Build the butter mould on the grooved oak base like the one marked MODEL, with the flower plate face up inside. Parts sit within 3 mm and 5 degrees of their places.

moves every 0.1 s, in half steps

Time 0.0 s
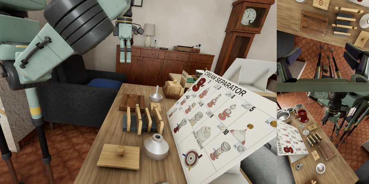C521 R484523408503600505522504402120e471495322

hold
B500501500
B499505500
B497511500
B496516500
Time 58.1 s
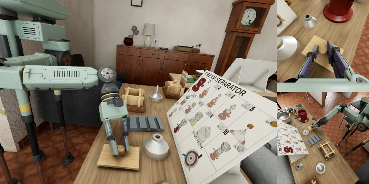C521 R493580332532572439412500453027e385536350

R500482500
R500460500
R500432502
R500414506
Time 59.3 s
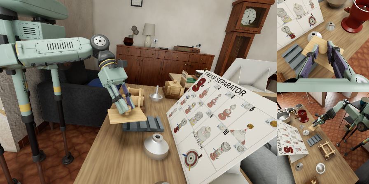C521 R495554356553572454435500424026e380527351

R505498580500462500500
R505498580502462500500
R507498581502462500500e498508500
R507498581500462500500e502504500
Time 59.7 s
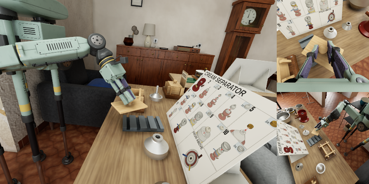C521 R495554371562572469455500411026e379529351

R505498580500462500500
R505498580502462500500
R505498580502464498500
R505496580500464498500
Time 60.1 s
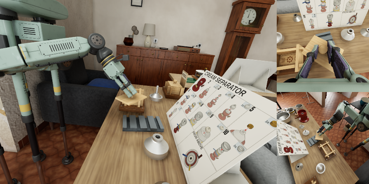C521 R497553389568572488483500402026e381531351

R505496580500462500500
R504498582500462500500
R504498582500462500500
R505498580502462500500
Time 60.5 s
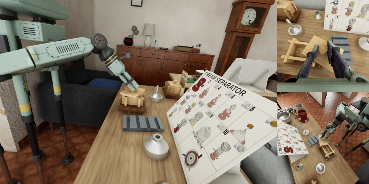C521 R498553410569572509514499401026e387533350

R503498580502462500500
R503496578500464500500
R504498566500468500500
R502504552500474500500
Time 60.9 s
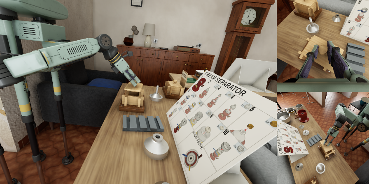C521 R498552426564572527540499408026e396534350

R500516530502486500500
R499524514
R500520504
R500512500500500500500
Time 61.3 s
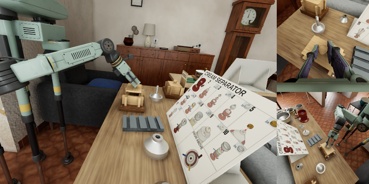C521 R499556431562572532546500411026e399537350

R500506498
hold
hold
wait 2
R500502500
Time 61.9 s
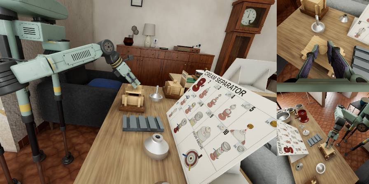C521 R499557430562572532546500411026e398538350

R500506500
R500510500
R500510500
R500510500
